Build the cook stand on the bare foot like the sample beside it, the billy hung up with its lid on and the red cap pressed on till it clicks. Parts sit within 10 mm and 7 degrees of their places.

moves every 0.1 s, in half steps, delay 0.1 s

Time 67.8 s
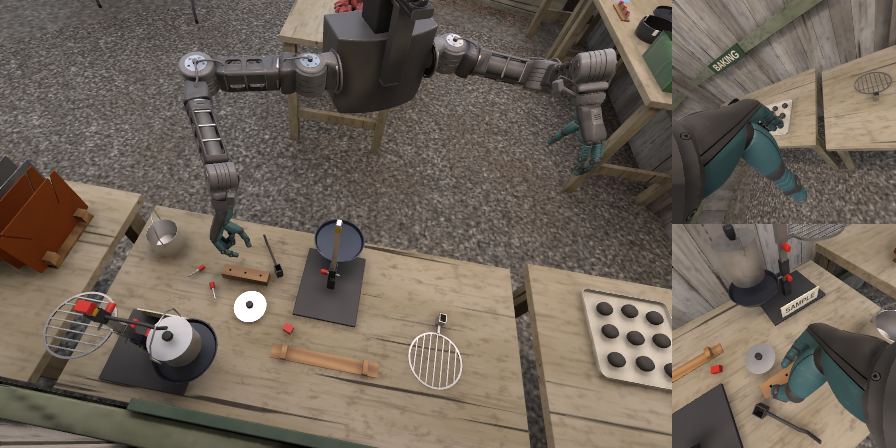C557 R440723368554579471419541458017t515523624i516566625m506544574r490540566e409661479 L667661414500600500468500595096t515512623i521394624m504394625r487393622e686665507

R432500508509534511500t499500500i499504501m500500501r500500501
R440502508509534511500t499498500
R447506509508536514500
R453508507508536514500t500498500
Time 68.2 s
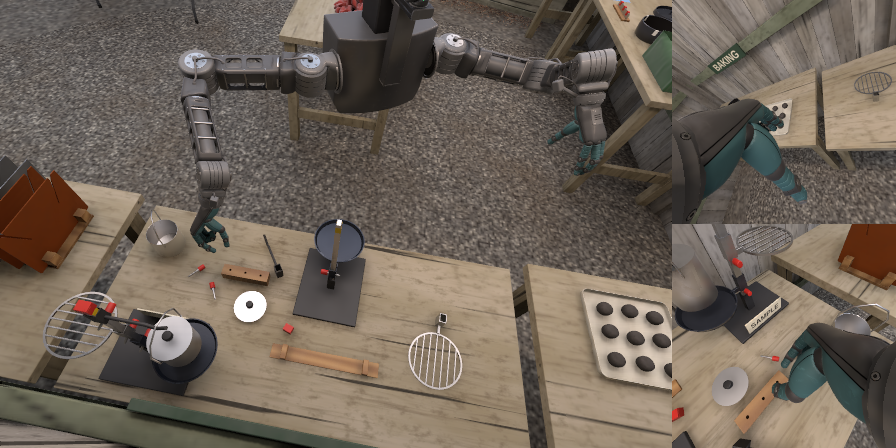C557 R425723370538585464408535484018t515524624i515570625m506544575r490540567e409660479 L667661414500600500468500595096t515512623i521394624m504394625r487393622e686665507

R461510505509536511500e501510478
R465512504509536511500
R473514505510536513500
R479518503510536513500
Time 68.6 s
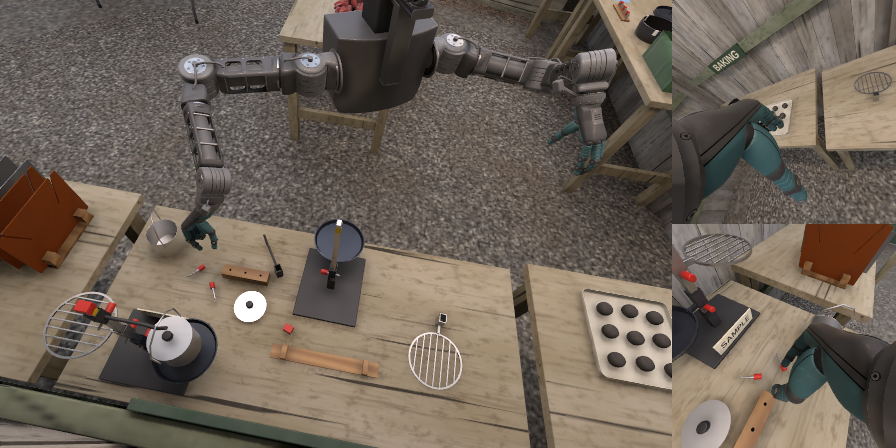C557 R417726371521590462404527512019t515523624i515570626m506544575r490540567e410661473 L667661414500600500468500595096t515512623i521394624m504394625r487393622e686665507

R484520500507536512500
R487522501508536514500
R488522503510536513500
R487520501509536511500
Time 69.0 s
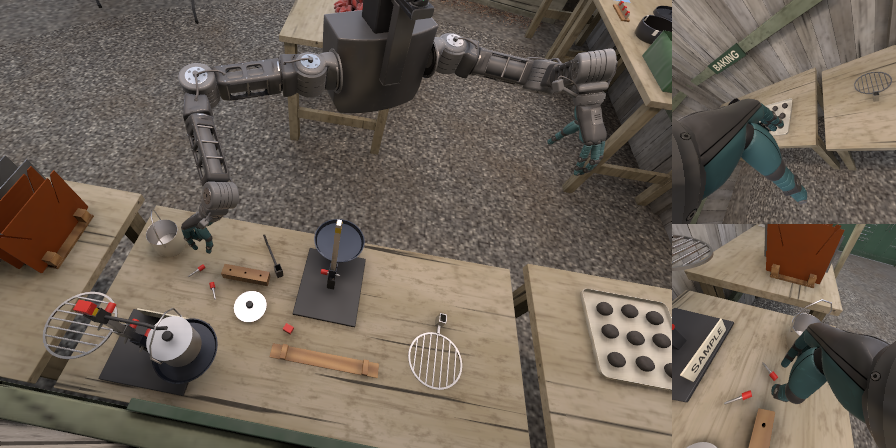C557 R413731371502593464409517539019t515523624i515570626m506544575r490540567e412663464 L667661414500600500468500595096t515512623i521394624m504394625r487393622e686665507

R486520499509534511500
R487520498510534513500
R488528500510536513500
R487542498507534512500
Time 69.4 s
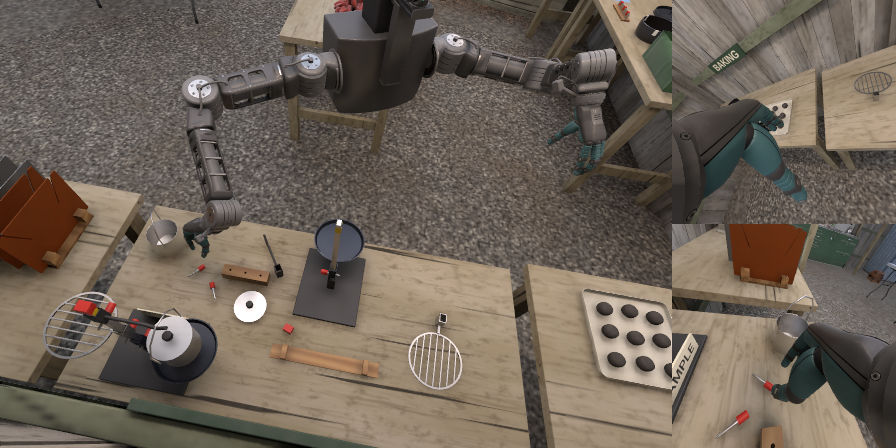C557 R409736372485595473422506562019t515523624i515570626m506544575r490540567e417665453 L667661414500600500468500595096t515512623i521394624m504394625r487393622e686665507

R486558497505528509500
R489574497503516505500
R493574497502508503500
R496560498
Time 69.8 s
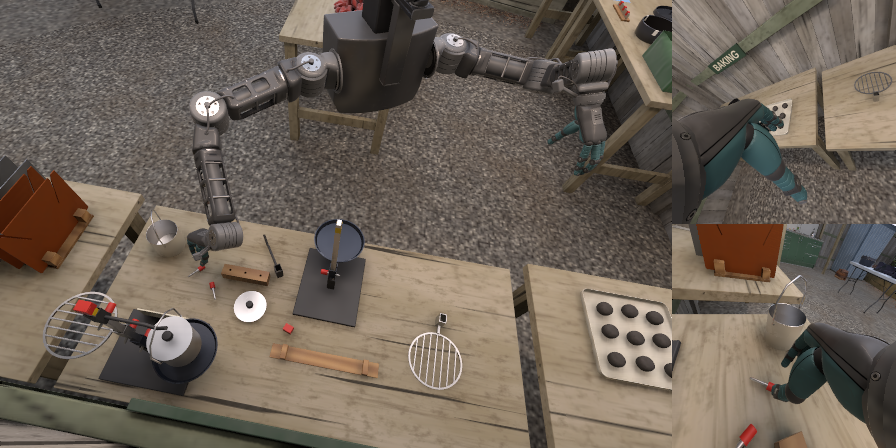C557 R406750371477595478432500573019t515523624i515570626m506544575r490540567e422670444 L667661414500600500468500595096t515512623i521394624m504394625r487393622e686665507

R496536498
R497514499
hold
hold
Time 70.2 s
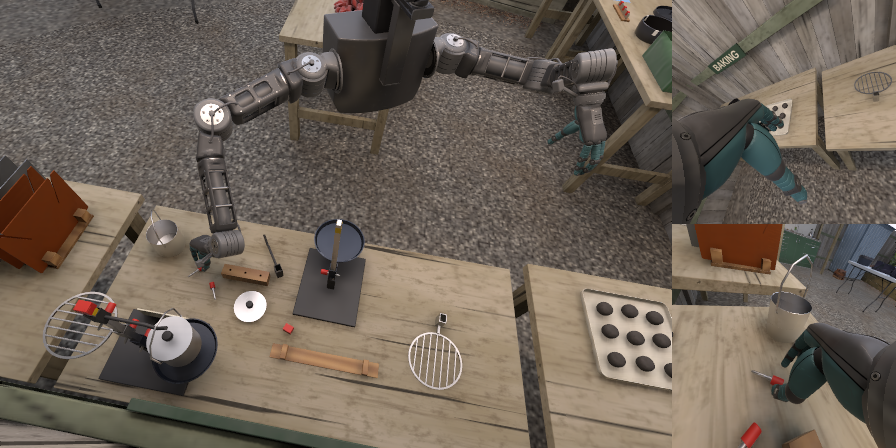C557 R406755371477595478432500573019t515523624i515570626m506544575r490540567e424672442 L667661414500600500468500595096t515512623i521394624m504394625r487393622e686665507

hold
R502502499
R501506497502500499500
R501510497
R501512497
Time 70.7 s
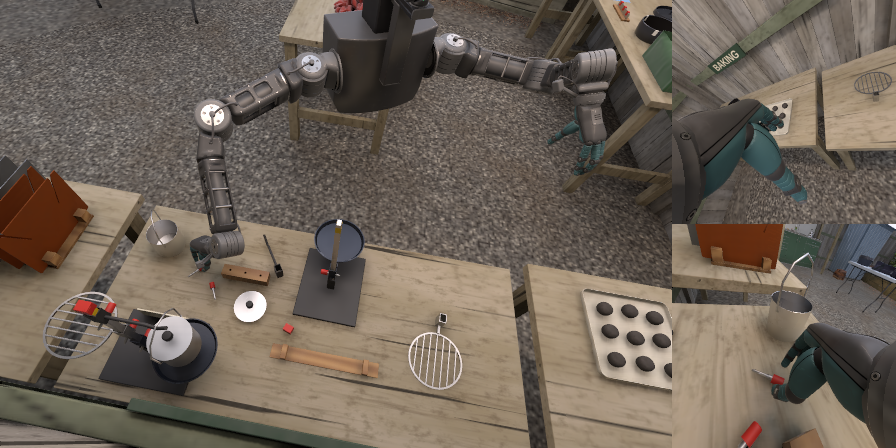C557 R406756370477595479432500573019t515523624i515570626m506544575r490540567e424672441 L667661414500600500468500595096t515512623i521394624m504394625r487393622e686665507

R501512497
R501512497
R501510497
R502510499502500499500
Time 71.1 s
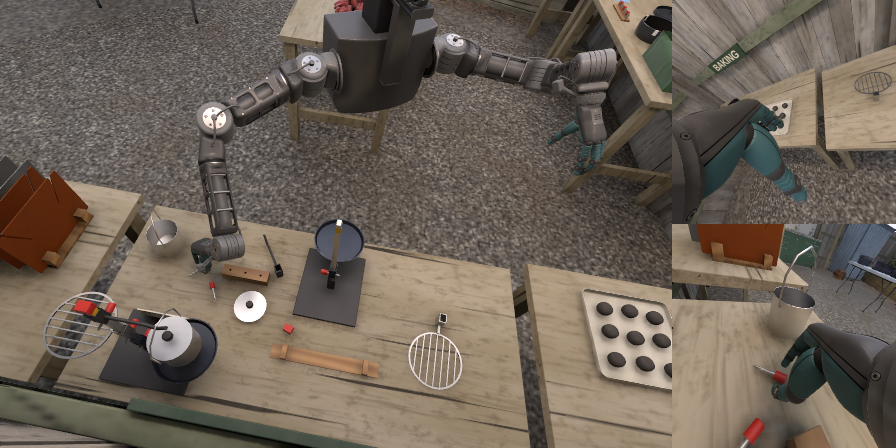C557 R406759370477595479432500573019t515523624i515570626m506544575r490540567e425673440 L667661414500600500468500595096t515512623i521394624m504394625r487393622e686665507

R502512499
R500512500
R500512500
R500510500
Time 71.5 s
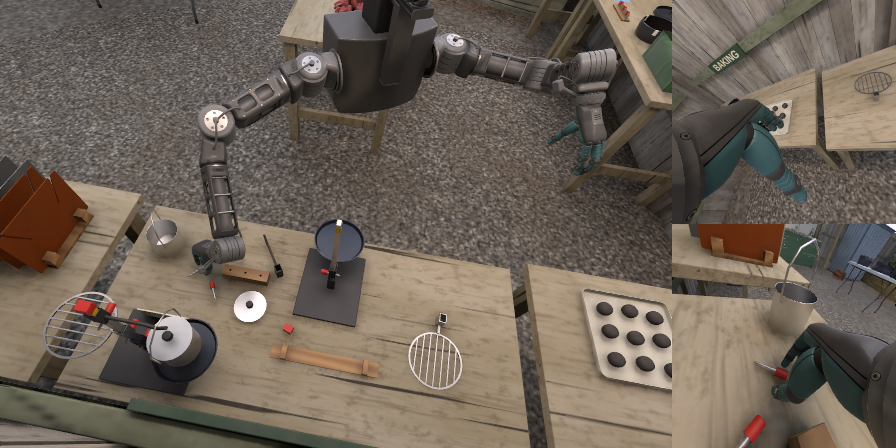C557 R406761370478595480432500573019t515523624i515570626m506544575r490540567e426674439 L667661414500600500468500595096t515512623i521394624m504394625r487393622e686665507

R500508500
R500500500
Rt501500501
hold
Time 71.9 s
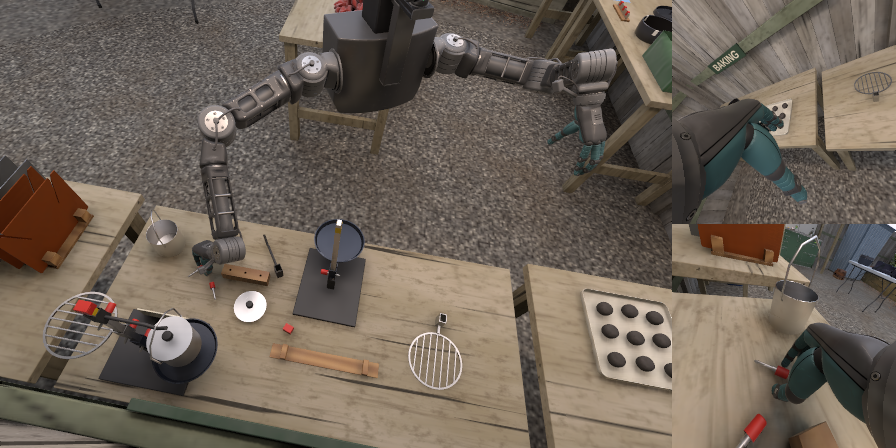C557 R406762370478595480432500573019t515523624i515570626m506544575r490540567e426674439 L667661414500600500468500595096t515512623i521394624m504394625r487393622e686665507

hold
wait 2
Rt500505500i500494500
hold
Rt500506500i500494500
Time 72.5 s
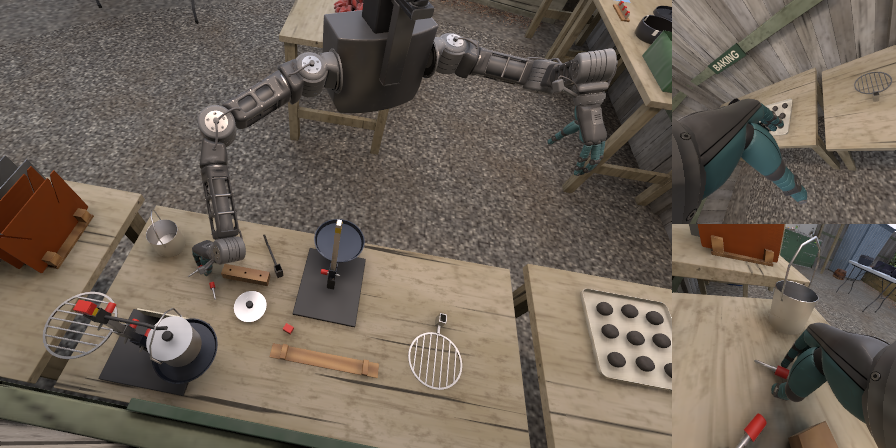C557 R406761369478595480432500573013t515527625i515566626m506544575r490540567e426674439 L667661414500600500468500595096t515512623i521394624m504394625r487393622e686665507

Rt500505500i501494500
Rt500505500i501494500
Rt500506500i501494500
Rt499506500i500494500
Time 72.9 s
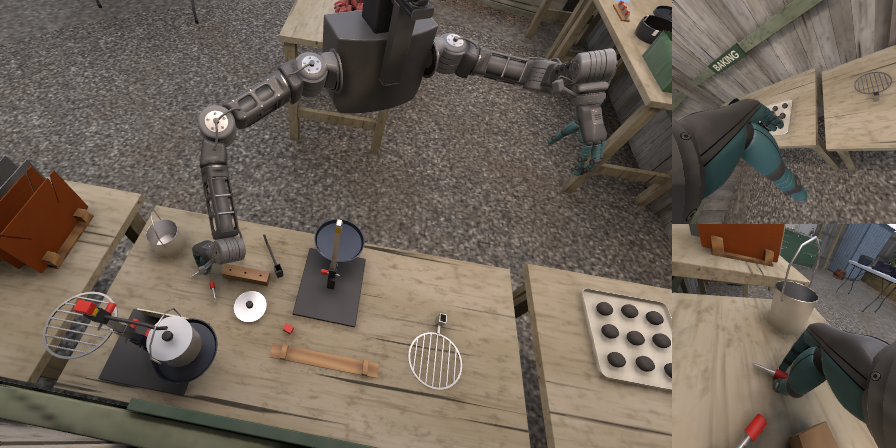C557 R406761369478595480432500573006t516531625i516560626m506544575r490540567e426674439 L667661414500600500468500595096t515512623i521394624m504394625r487393622e686665507

Rt499503499i500497499r500500499
Rt500507497i501493497m500500498
Rt501511496i502490496m500500497r500500497
Rt501513496i502490496m500500497r500500497
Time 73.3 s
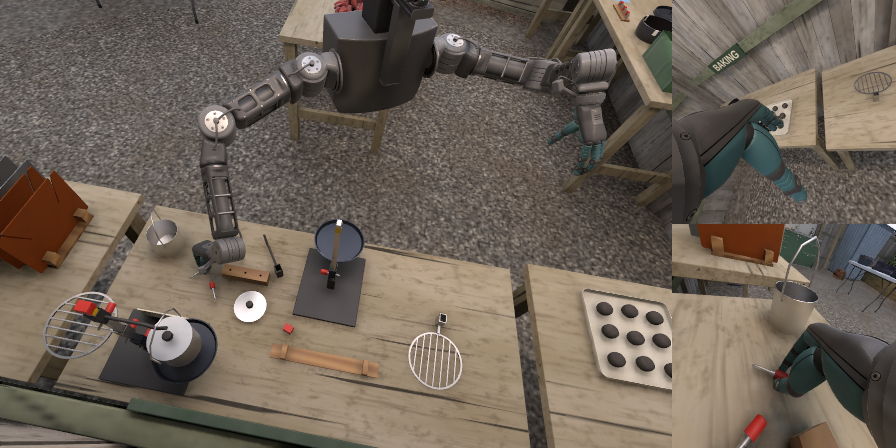C557 R406762370478595480432500573004t515532624i516558625m506544573r490540565e426674439 L667661414500600500468500595096t515512623i521394624m504394625r487393622e686665507

Rt500509498i501493498m500500497r500500497
Rt500506499i500496499m500500497r500500497
Rm500500497r500500497
Rt500507498i501494498m500500497
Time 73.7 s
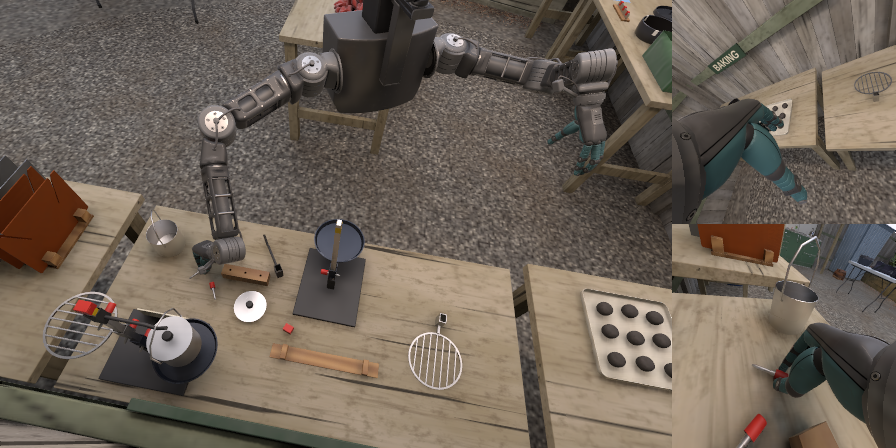C557 R406761370478595480432500573004t515532625i516559626m506544569r490540561e426674439 L667661414500600500468500595096t515512623i521394624m504394625r487393622e686665507

R501492502t500506498i501494498m500500497r500501498
R503468501500498500500
R508446498500492500500
R521442497499482498500
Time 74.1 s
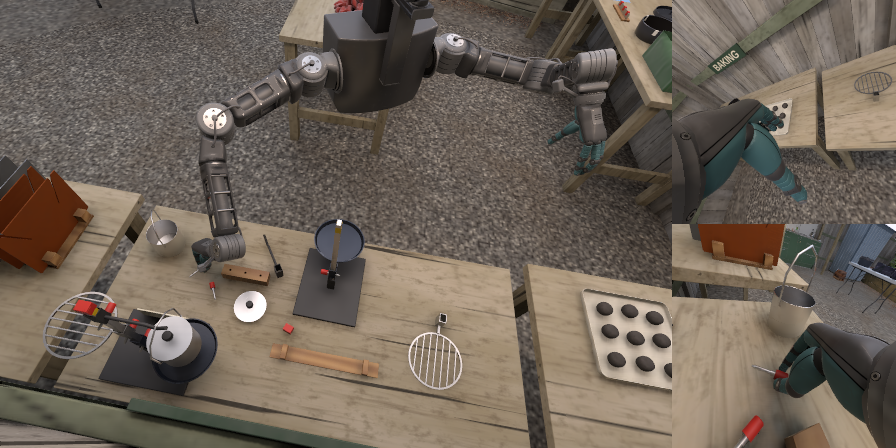C557 R407755370478595479430500571005t515532624i516558625m506544567r490541559e424672441 L667661414500600500468500595096t515512623i521394624m504394625r487393622e686665507

R536452497500472500500
R544464499500466500500
R546474498500462500500t501507498
R545478497500462500500
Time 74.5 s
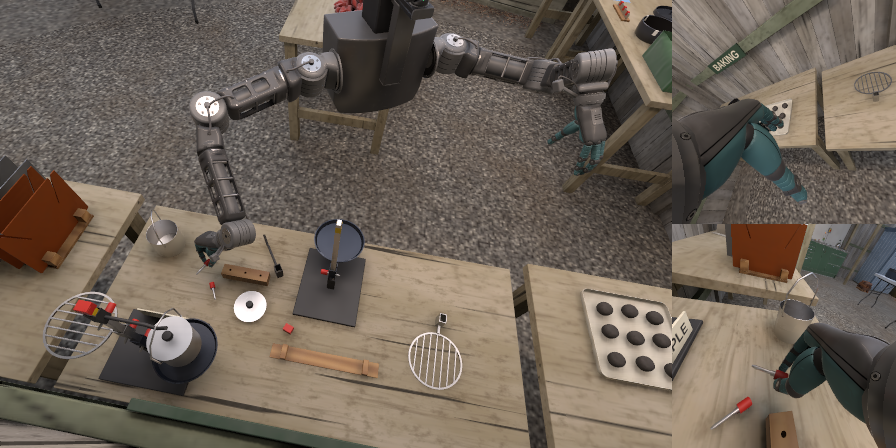C557 R416747369484595474415500552004t515532624i516558625m506544567r490541559e420668447 L667661414500600500468500595096t515512623i521394624m504394625r487393622e686665507

R545478497500462500500t501506499
R546478498500462500500
R546478498500464500500
R545478497499464498500
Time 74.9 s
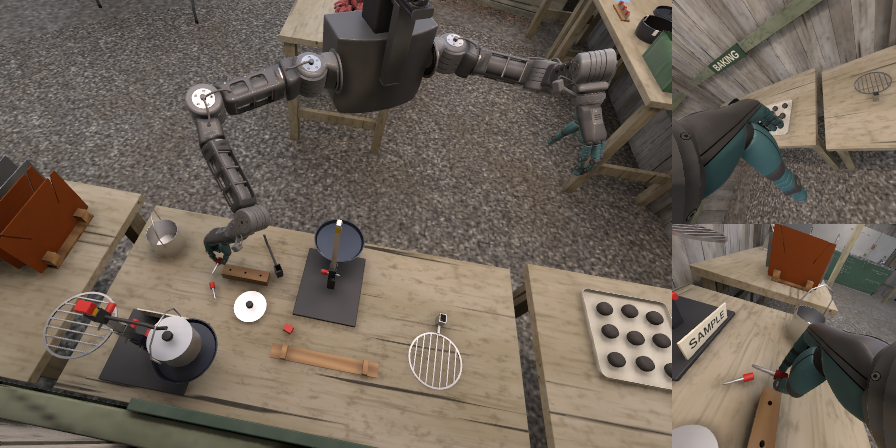C557 R426742368492595471404500527005t515532625i516558625m506544567r490541559e418667452 L667661414500600500468500595096t515512623i521394624m504394625r487393622e686665507

R545478497499462498500
R545478497500462500500
R545478497500464500500
R546478496500464500500
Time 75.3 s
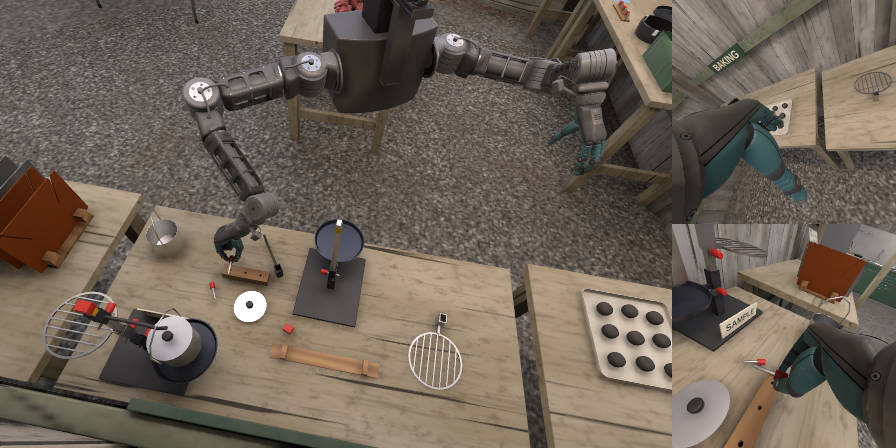C557 R436737368500595469400500499005t515532625i516558625m506544567r490541559e416665455 L667661414500600500468500595096t515512623i521394624m504394625r487393622e686665507

R546478496502462499500
R544478495500462500500
R544478495499464498500
R545478497499464498500
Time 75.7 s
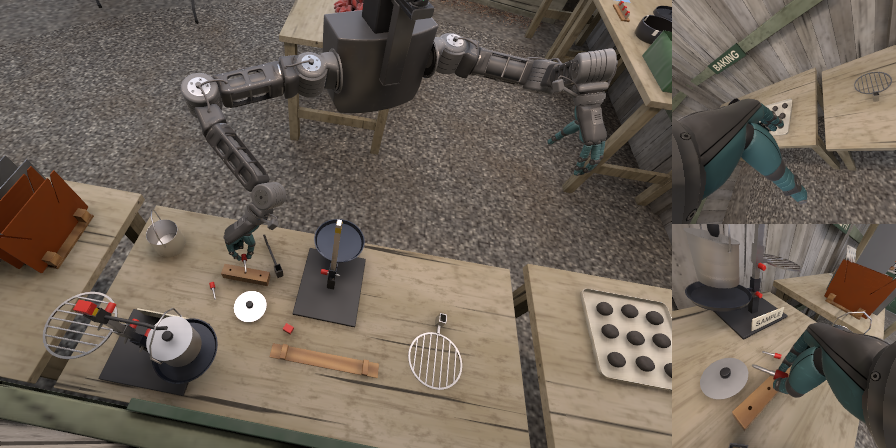C557 R447732367509595471404500471005t515532625i516558625m506544567r490541559e414664458 L667661414500600500468500595096t515512623i521394624m504394625r487393622e686665507

R545476497500462500500
R545476497500462500500
R545478494500464500500
R545478494500464500500
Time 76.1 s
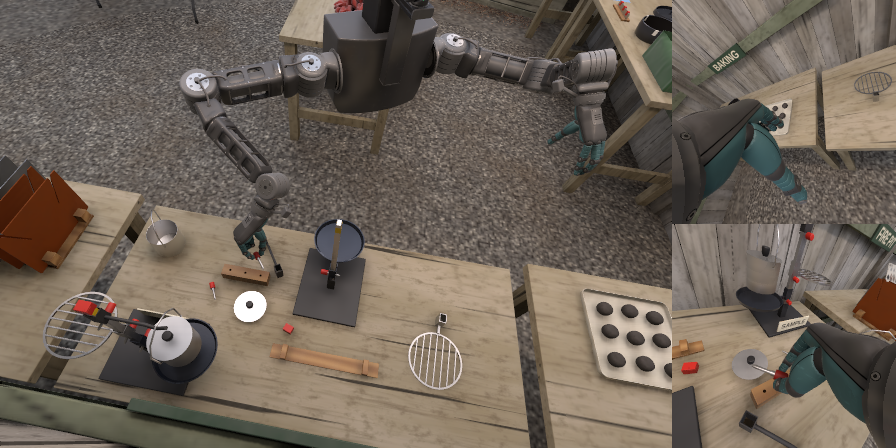C557 R457727366516595474416499446005t515532625i516558625m506544567r490541559e414662461 L667661414500600500468500595096t515512623i521394624m504394625r487393622e686665507

R546476496499462498500
R545476497499462498500
R544478495502464499500
R545478494502464499500
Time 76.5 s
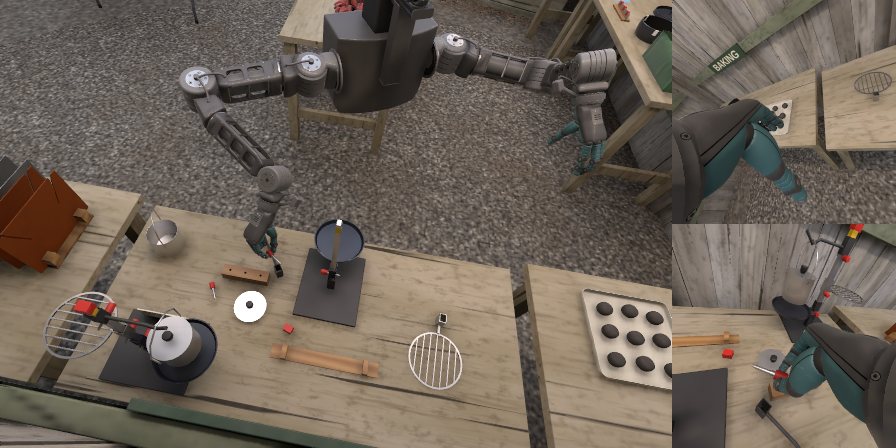C557 R467722365523595480434500424005t515532625i516558625m506544567r490541559e413662462 L667661414500600500468500595096t515512623i521394624m504394625r487393622e686665507

R548478495499462498500
R546476496499462498500
R545478497500462500500
R545478494500462500500
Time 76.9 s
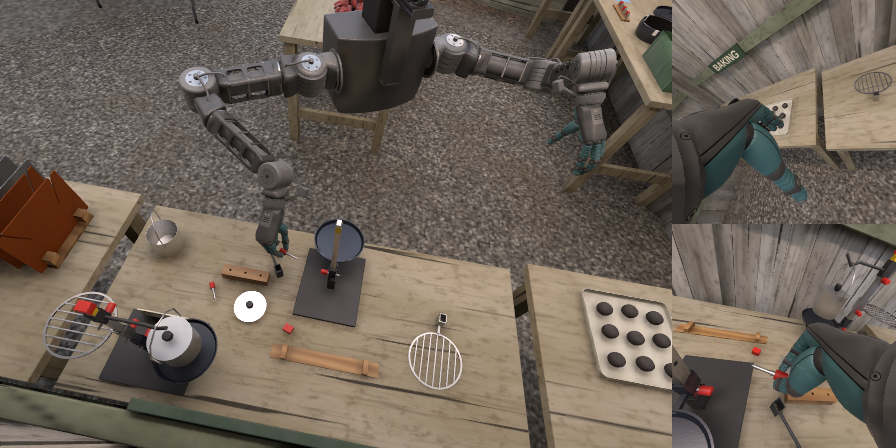C557 R477717365527595487459500409005t515532625i516558625m506544567r490541559e413662461 L667661414500600500468500595096t515512623i521394624m504394625r487393622e686665507

R551482492500466500500
R559492490500474500500
R566504489499482498500
R557512489
